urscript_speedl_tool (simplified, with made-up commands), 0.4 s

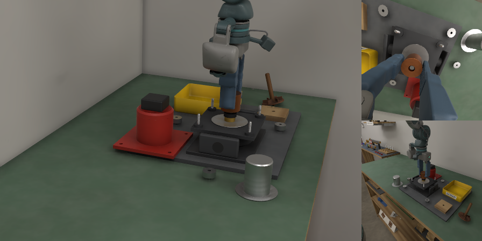R 115 377 1096, 0 100 0, -32 0 -95, 41. Camera 488, 1 36 93, 100 -4 0

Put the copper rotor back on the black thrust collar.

speedl(in_tool([0.002, 0.000, 0.019, 0.00, 0.00, 0.00]), a=5)
rq_move(251)
